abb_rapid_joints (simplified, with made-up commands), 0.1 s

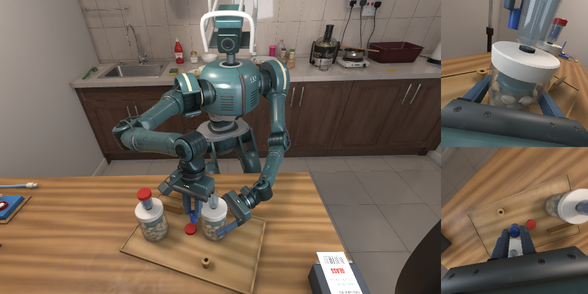R joints 85 53 -70 87 -103 104 79, 526 -348 192, 9 -11 -99, -75 -66 0, 22. L joints 42 -15 -48 51 -89 40 -74, 492 -281 63, 11 -97 -20, -99 -11 0, 89. Torso joints 354. Base. Camera 933 -417 705, -75 30 -59, 39 92 -3
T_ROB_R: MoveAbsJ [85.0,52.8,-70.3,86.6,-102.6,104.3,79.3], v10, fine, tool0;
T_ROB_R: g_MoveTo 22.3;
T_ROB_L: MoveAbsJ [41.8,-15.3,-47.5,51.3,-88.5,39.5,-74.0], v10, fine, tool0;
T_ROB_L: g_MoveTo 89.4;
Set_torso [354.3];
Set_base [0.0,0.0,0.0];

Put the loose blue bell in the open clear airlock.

T_ROB_R: MoveAbsJ [91.9,50.4,-73.1,87.5,-97.9,106.2,72.1], v300, fine, tool0;
T_ROB_R: g_MoveTo 20.4;
T_ROB_L: MoveAbsJ [41.6,-15.7,-46.9,50.7,-88.9,39.9,-74.5], v30, fine, tool0;
T_ROB_L: g_MoveTo 84.0;
Set_torso [356.8];
Set_base [-0.2,0.1,0.0];
